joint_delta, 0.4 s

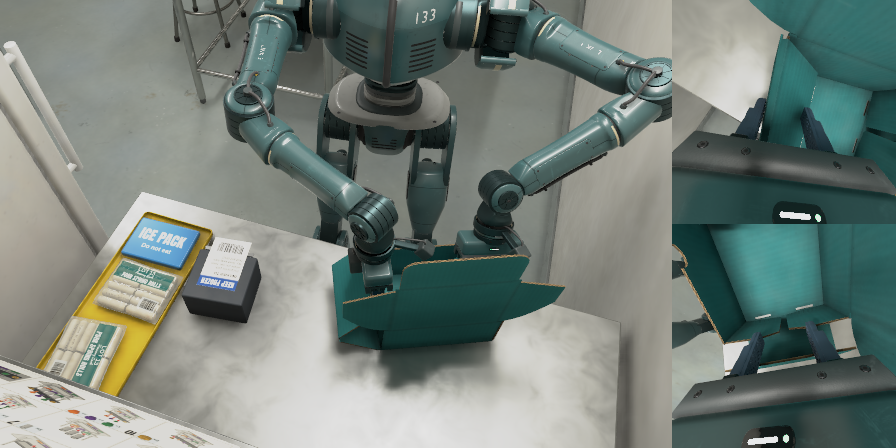R joints 88 3 -94 59 -87 83 -47, 540 28 101, -1 7 -100, 97 23 1, 59. L joints 102 49 -122 112 -116 56 88, 500 222 68, 41 0 -91, 23 -97 10, 50. Torso joints 447. Base. Camera 1072 44 1005, -59 -10 -80, -15 99 -1

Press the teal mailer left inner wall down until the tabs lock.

R494496497490500498495501 L493479495482497517499501
